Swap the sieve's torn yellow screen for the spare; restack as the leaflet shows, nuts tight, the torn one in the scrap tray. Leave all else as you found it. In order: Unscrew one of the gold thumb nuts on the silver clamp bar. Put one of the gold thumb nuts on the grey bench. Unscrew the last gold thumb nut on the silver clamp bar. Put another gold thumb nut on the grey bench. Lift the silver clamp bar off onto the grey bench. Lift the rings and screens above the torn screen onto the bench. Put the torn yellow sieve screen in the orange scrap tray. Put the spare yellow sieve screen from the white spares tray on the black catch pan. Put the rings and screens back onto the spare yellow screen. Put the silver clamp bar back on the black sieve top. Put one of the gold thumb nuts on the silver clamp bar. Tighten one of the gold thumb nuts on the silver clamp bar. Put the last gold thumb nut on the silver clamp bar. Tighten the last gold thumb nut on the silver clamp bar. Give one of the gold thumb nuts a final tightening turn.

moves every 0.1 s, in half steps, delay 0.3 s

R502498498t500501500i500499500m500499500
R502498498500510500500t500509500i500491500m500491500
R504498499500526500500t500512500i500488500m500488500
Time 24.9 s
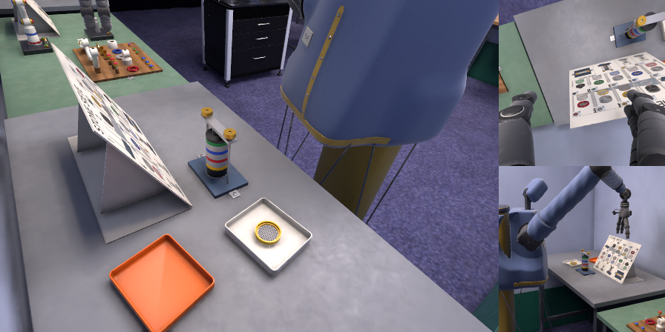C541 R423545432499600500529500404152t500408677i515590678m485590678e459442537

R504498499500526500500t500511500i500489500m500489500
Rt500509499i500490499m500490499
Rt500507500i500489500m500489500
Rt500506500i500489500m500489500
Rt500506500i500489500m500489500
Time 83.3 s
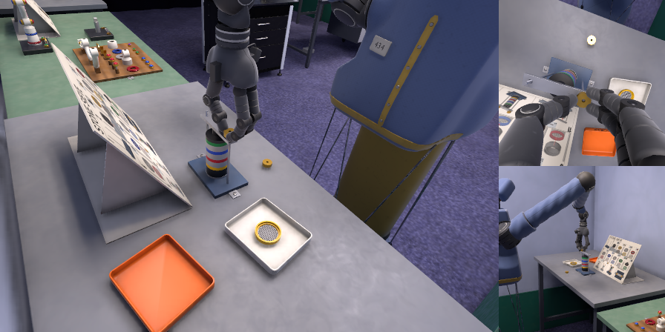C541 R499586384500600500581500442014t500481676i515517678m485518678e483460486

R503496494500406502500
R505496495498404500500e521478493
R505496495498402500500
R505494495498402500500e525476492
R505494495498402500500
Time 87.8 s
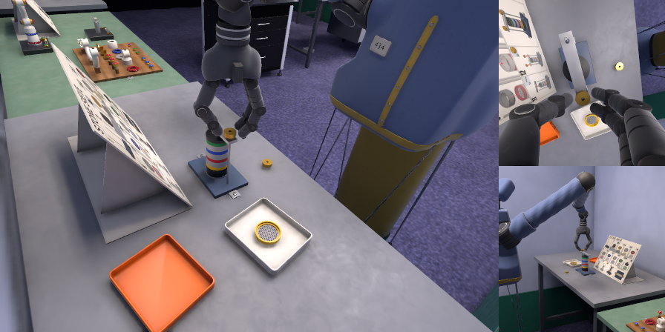C541 R500585383500600500598500519030t500473676i515526678m485526678e483460486

R504498501500594500500e484524502
R504500501500594500500
R504498501502592500500
R504500501502592500500e486524498
R506502499502592502500
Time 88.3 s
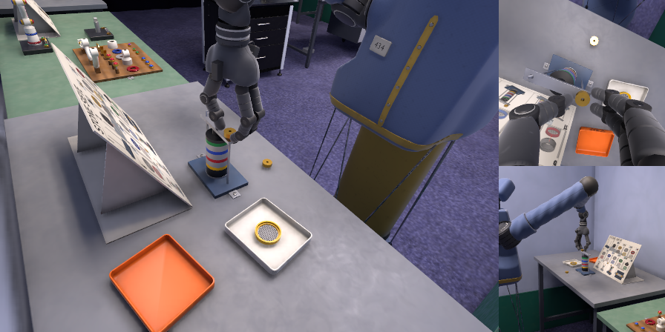C541 R500585383500600500575500434030t500473676i515526678m485526678e478466487

R506500501502594502500e486524498
R504500501500588500500t500504500i500495500m500494500e492512501
R504500501500576500500e506488501
R504498499500556500500t500504500i500495500e508486499
R504496499500526500500t500504501i500495500m500494500
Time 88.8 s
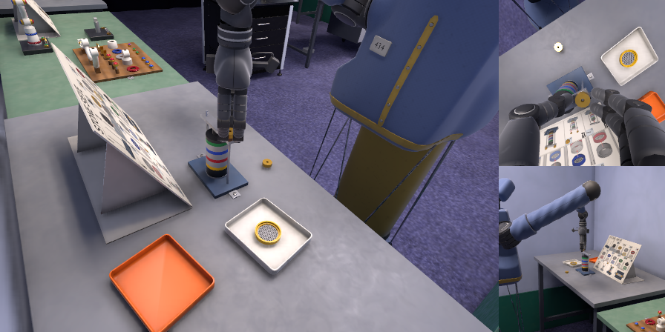C541 R500585383500600500496500400030t500473676i515526678m485526678e475473486

Rt500504500i500495500m500494499
Rt500505500i500495500m500499499
Rt500499500i500495500
Rt500505498i500497498m500495498
Rt500511496i500492497m500489497
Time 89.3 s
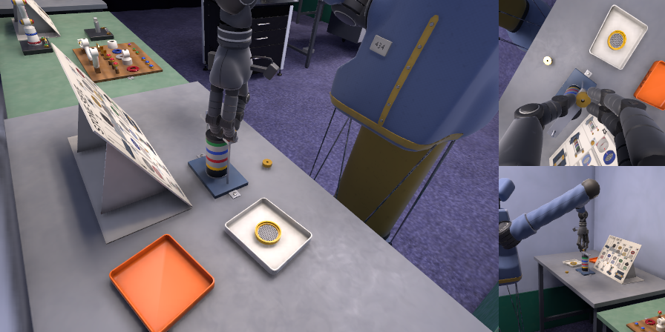C541 R500586383500600500464500407018t500479677i515518678m485519679e476470487

R502498498500490500500t500514495i500491496m500488497
R502498500500462500500
R502498500500436500500
R502498498500418500500t500514494i500491496m500489496e512482500
R502498498498410500500t500516494i500489496m500488496
R502498498498408500500t500518492i500488495m500487495e512480500
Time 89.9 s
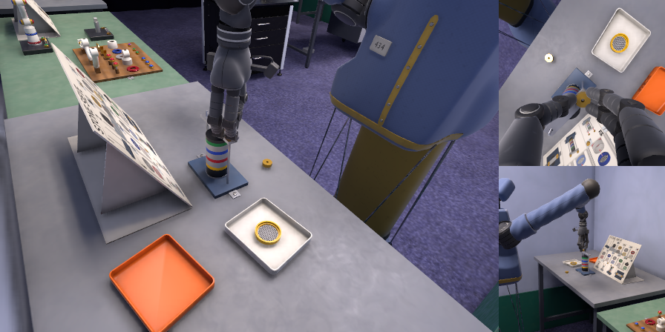C541 R500586384500600500476500403015t500480677i515517678m485517678e476470487

R500496498500406500500
R502496498500404500500
R503496496498404500500t500517493e514480498
R503496496498404500500
R503496496498402502500e519478495
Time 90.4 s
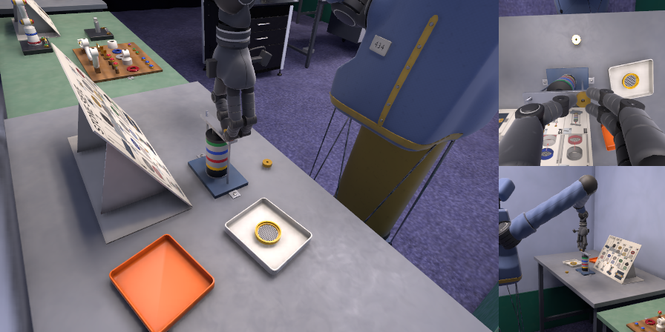C541 R500586384500600500557500418014t500480676i515516678m485517678e480464486

R503496496498402500500
R505496497500402500500e519478493
R505496497500404500500
R505496497498402500500e521476493
R505496497498402500500
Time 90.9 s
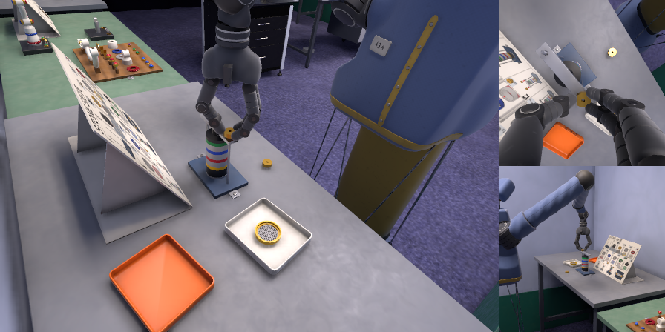C541 R499586383500600500600500497014t500480676i515516678m485517678e485457485

R505496497498402500500
R507496497498402500500e525476492
R506496499500404502500
R506494499500404502500
R506494499498402500500e523480493
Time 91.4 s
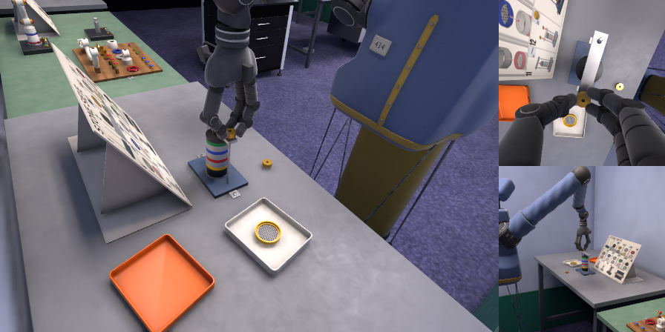C541 R500586383500600500562500579014t500481676i515517678m485517678e491451483

R504494499498402500500
R506494501498402500500e528478490
R504494501500402500500
R504494501500402500500
R504494501498404500500e530478490
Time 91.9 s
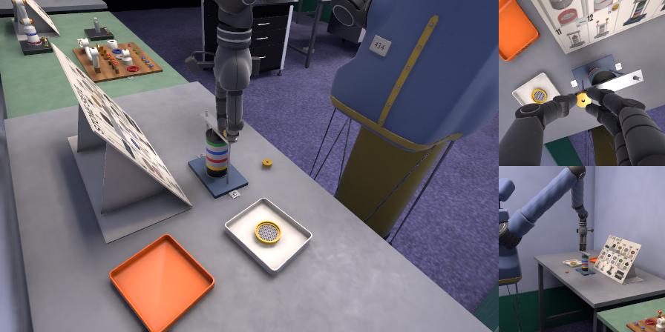C541 R500586382500600500474500597014t500481676i515517678m485517678e499443480

R504494501498404500500
R504494501500402500500
R502494500500402500500
R502494500498414500500e508496497
R502494500498430500500t500516493e470520514
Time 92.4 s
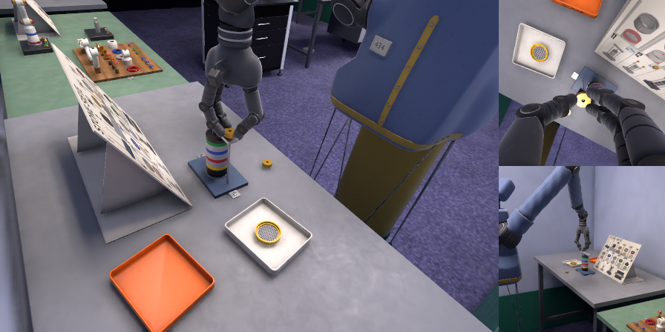C541 R501586383500600500407500536014t500481676i515517678m485518678e508436477

R500494500500456500500t500508497i500494498m500494498e457528516
R500496500500482500500t500499500i500501500m500501500
R502494498t500499500i500502500m500502500
R504492499500502502500t500498500i500503500m500504500
R504494499500522502500t500497500i500504500m500504500e475518506
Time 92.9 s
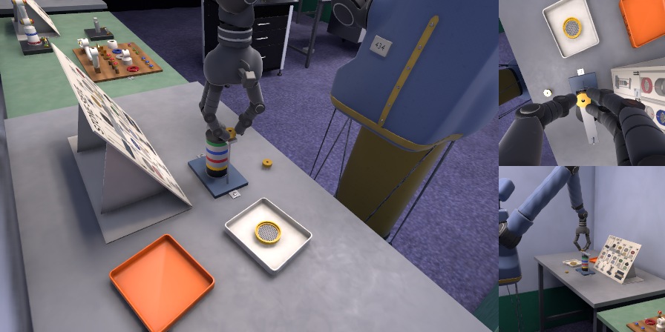C541 R501586383501600500406501466015t500480676i515517678m485517678e508436478

R502496498500552500500t500495500i500507500m500507500
R500498500502576500500
R502498498502590500500m500504500
R505498497500594500500m500501500
R502498498500596500500e471528506
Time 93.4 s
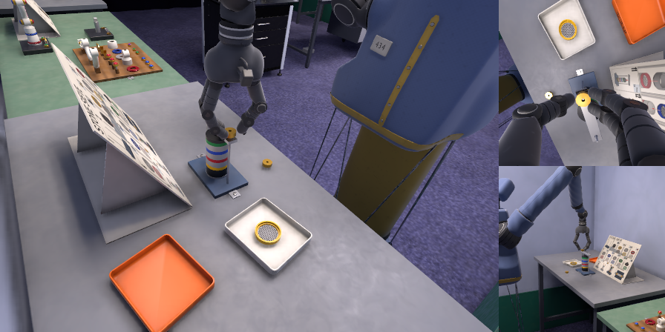C541 R501585383500600500402500482024t500475677i515521678m485522678e503439480

R502498500502598500500
R504498499502596500500
R502498498500596500500e471530504
R500500498500598500500
R502498498502596500500
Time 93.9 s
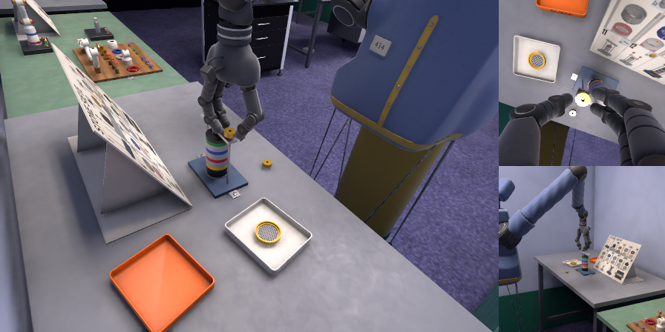C541 R500585383500600500425500566030t500473677i515525678m485526678e495446482

R502500500502596500500e478528499
R502498500502596502500
R502498500502596500500
R502498500502596500500e475530503
R500498500500596500500
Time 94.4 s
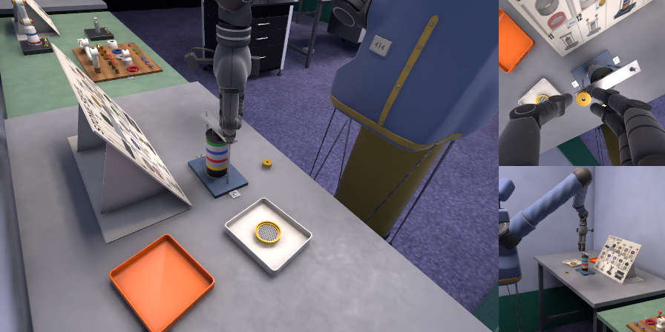C541 R500585382500600500508500600030t500473677i515525678m485526678e488454484

R502498500500596502500e479526503
R502498502502596500500
R504498501502596500500e484524500
R504500501502596500500
R504498501502596500500e482526501
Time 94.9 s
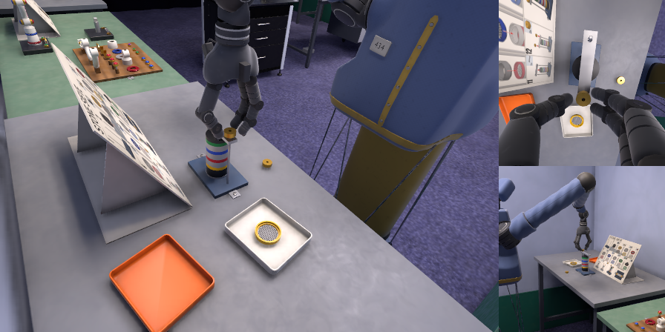C541 R499585383500600499585500553030t500473677i515525678m485526678e482461486

R502498500500596500500
R504498501500596500500e484524502
R506498501502596500500
R506498501502594500500
R504500501502594500500e486526500
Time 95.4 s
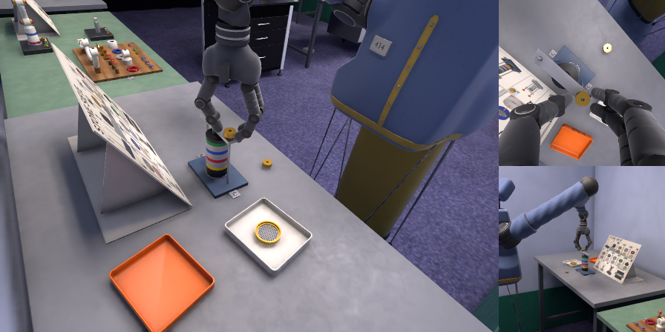C541 R499585383500600500593500464030t500473677i515525678m485526678e478468487

R504502501502594500500
R504500499500592502500e488522498
R504500501500590502500t500505500i500496500m500495500e492514501
R506498501500576500500m500494500e510482499
R504498499500558500500t500505500i500496500m500494500e529454498
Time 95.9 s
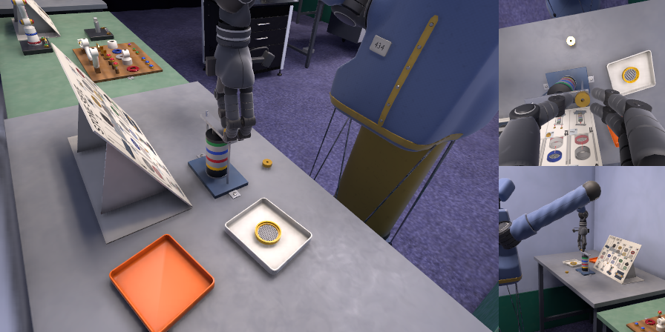C541 R500585383500600500529500404030t500473677i515525678m485526678e474474487

R504494499500532500500t500505500i500496500m500494500e522464499
Rt500501500i500496501m500494500
Ri500496500m500499499
Ri500495500
R502498500i500494500
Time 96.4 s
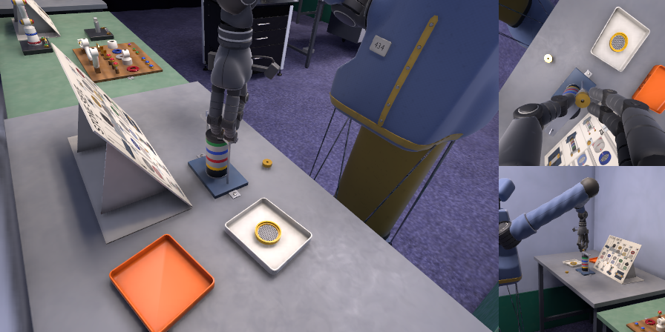C541 R501585383500600500468500405021t500478677i515521678m485521679e478468486

Rt500502499i500499499m500498499
R504498501500494500500t500509497i500496498m500493498
R502498500500468500500t500514495i500492496m500490497
R502498500500440500500i500490496m500490497e508486497
R502498500500420500500t500513495i500490496m500490497
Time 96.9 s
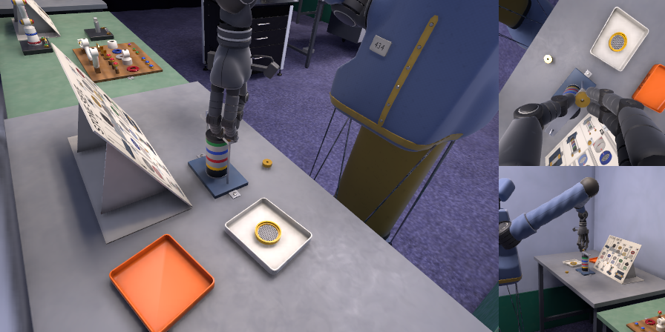C541 R500585383500600500468500405019t500477677i515517679m485520678e478468487

R500496498500408500500t500515494i500488496m500488496e514480498
R500496498500404500500t500517493i500487495m500487495
R500496498498402502500e516478498
R500496498498402500500m500488496
R500496498500404500500e517478494
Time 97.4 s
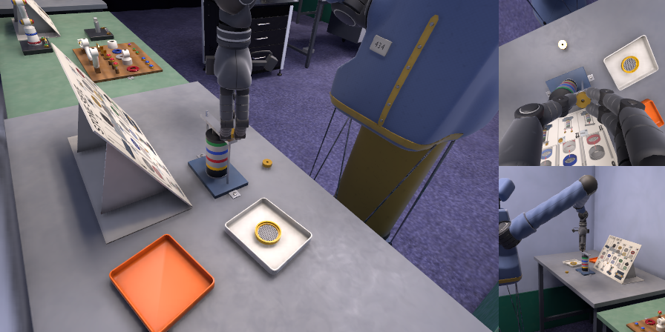C541 R500586384500600500526500403015t500480676i515516678m485518678e480464486

R500496498500404500500
R503496496498402500500e519476495
R503496496498404500500
R502496498498404502500
R503496496500402502500e523476491
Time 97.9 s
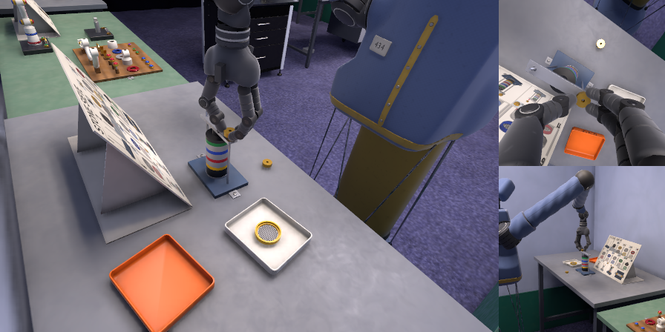C541 R500586383500600500593500463014t500480676i515516678m485517678e485457485

R503496496500402500500
R505496497500404500500e525476494
R504496499498404500500
R504494499498404500500e525476492
R504494499498402500500
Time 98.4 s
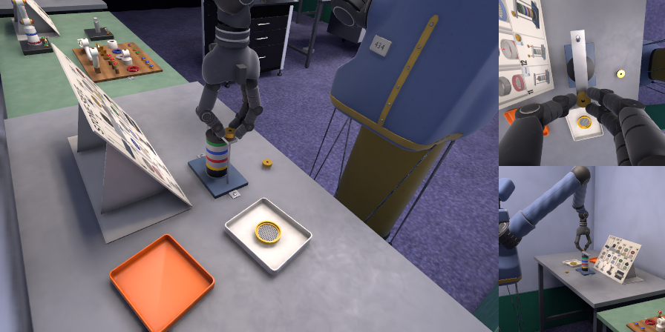C541 R500586383500600501585500553014t500480676i515516678m485518678e492450483

R504494499498402502500
R504494499498404502500e530476488
R504494499500404500500
R504494499500402500500
R504494501498404500500e530478490
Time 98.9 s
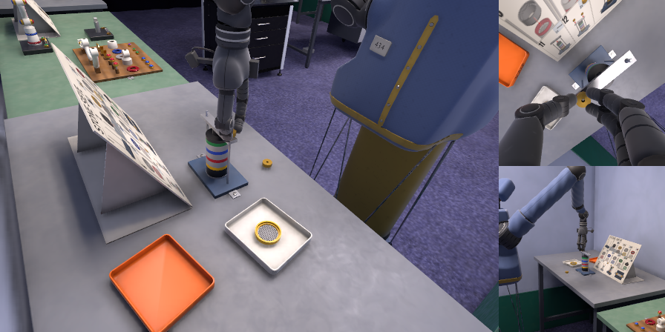C541 R500586383500600500509500600014t500480676i515516678m485518678e499443481

R502494500498404500500
R502494500498404500500
R502494500498404500500e532480486
R502494500500404502500
R502494500500402502500
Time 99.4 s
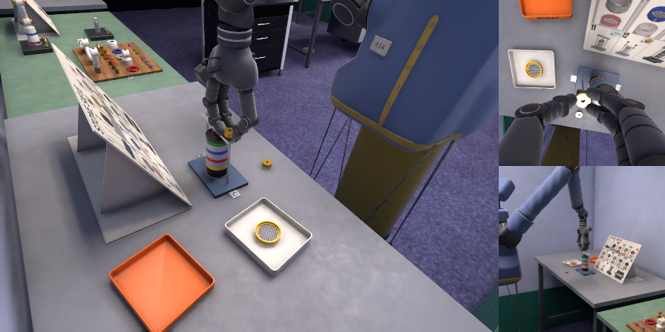C541 R500586383500600500425500567014t500480676i515516678m485518678e508436477

R502494500500414500500e504498499
R502494500498430500500t500515493e465520515
R500494500498454500500t500507497i500494498m500494498e452528521
R500494500500482500500t500499500i500501500m500501500e464524513
Rt500499500i500502500m500502500e473520506
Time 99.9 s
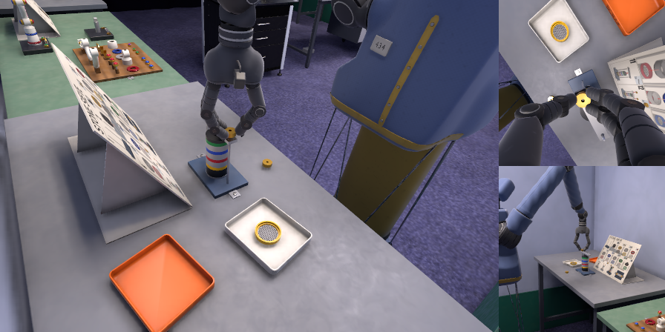C541 R501586383500600501401500484014t500480676i515516678m485518678e516431474

R504494499500504500500t500499500i500504500m500504500e475518506
R504494499500524500500t500498500i500504500m500504500e466524509
R502496500502552500500t500495500i500507500m500507500e443544516
R502500500502574500500t500496500
R502500498500590500500m500504500
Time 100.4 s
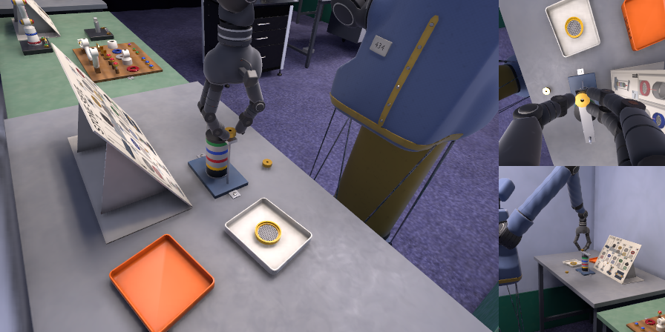C541 R500585383500600500407500464019t500477677i515518678m485519678e508436478

R505498497500596500500i500502500m500501500
R504498499502596500500
R502498498502598500500i500501500e474528500
R502498498502598500500
R502498498502598500500
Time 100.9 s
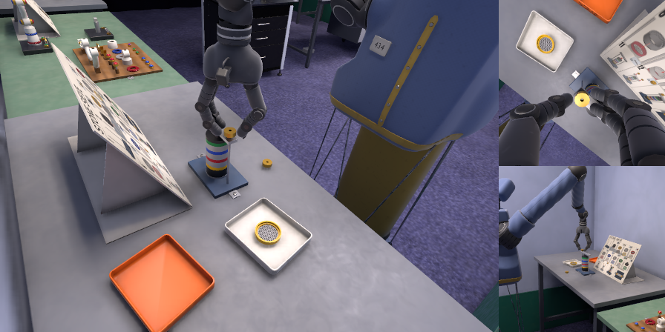C541 R500585383500600499406501534030t500473677i515525678m485526678e496446483

R502498498502598502500e475528503
R502500500502598502500
R502498500500598500500e477528503
R502498500500598500500
R502498500502598500500
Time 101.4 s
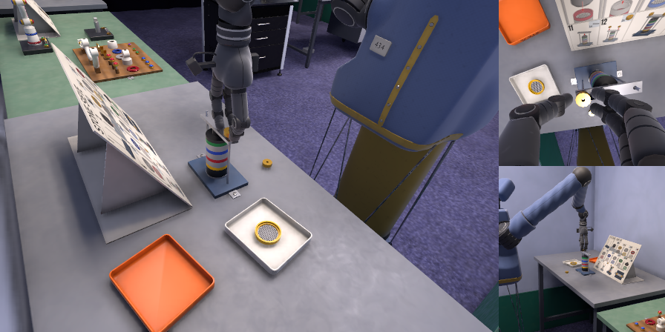C541 R500585382500600500472500596031t500473677i515525678m485526678e489453484

R500498500502596500500e480528499
R500498498502598500500
R504498501500596502500e482526501
R504500503502594502500
R502498500502592500500e492510499
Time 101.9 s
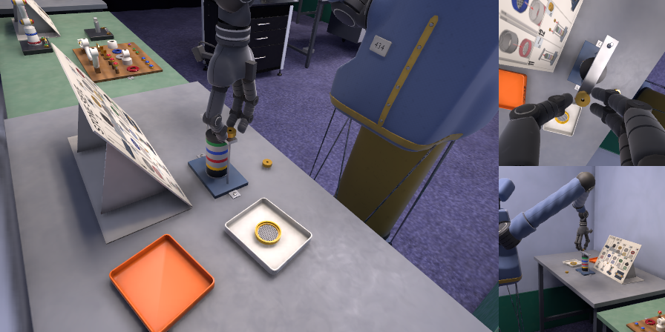C541 R500585383500600500561500579031t500473677i515526678m485526678e483460486

R502498498500586500500e496506501
R504496501500584500500
R504498503500586500500e486522502
R502498502502592500500
R504498501502594500500
